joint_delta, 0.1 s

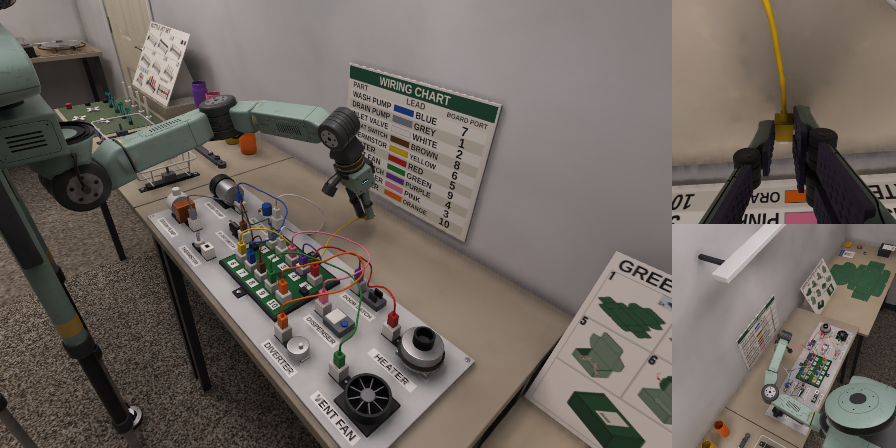R joints -6 99 83 86 101 90 109, 761 -359 926, 36 -6 -93, 15 99 -1, 15. Torso joints 621. Base. Camera 147 -918 1450, 56 61 -57, 75 -66 3

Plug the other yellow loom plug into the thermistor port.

R496509492518510508398485
